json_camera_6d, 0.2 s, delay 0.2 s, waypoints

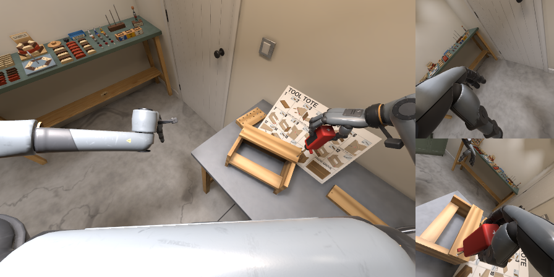R 395 -11 549, 2 52 86, -76 -54 35, 35, tips 8 20 122, 26 72 124, 6 72 124, -14 44 56. L -218 -41 713, -1 53 85, 34 80 -50, 96, tips 17 11 122, 29 -104 124, 6 -104 125, -18 -104 121. Base. Head -2 58. Camera 782, 0 -54 -84
{"right": {"position": [0.395, -0.011, 0.549], "rotation": [-0.645, 0.660, -0.384, -0.764, -0.544, 0.348], "gripper": 0.035, "thumb": [0.008, 0.020, 0.122], "index": [0.026, 0.072, 0.124], "middle": [0.006, 0.072, 0.124], "ring": [-0.014, 0.044, 0.056]}, "left": {"position": [-0.218, -0.041, 0.713], "rotation": [0.940, -0.284, 0.189, 0.341, 0.796, -0.500], "gripper": 0.096, "thumb": [0.017, 0.011, 0.122], "index": [0.029, -0.104, 0.124], "middle": [0.006, -0.104, 0.125], "ring": [-0.018, -0.104, 0.121]}, "base": [0.000, 0.000, 0.000], "head": [-0.043, 1.008]}

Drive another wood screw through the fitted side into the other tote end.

{"right": {"position": [0.397, -0.013, 0.548], "rotation": [-0.671, 0.636, -0.382, -0.742, -0.563, 0.364], "gripper": 0.021, "thumb": [0.020, 0.062, 0.107], "index": [0.024, 0.049, 0.117], "middle": [0.006, 0.052, 0.115], "ring": [-0.013, 0.042, 0.057]}, "left": {"position": [-0.216, -0.043, 0.715], "rotation": [0.942, -0.279, 0.189, 0.336, 0.794, -0.507], "gripper": 0.096, "thumb": [0.017, 0.011, 0.122], "index": [0.029, -0.104, 0.124], "middle": [0.006, -0.104, 0.124], "ring": [-0.018, -0.105, 0.121]}, "base": [0.000, 0.000, -0.001], "head": [-0.046, 1.002]}
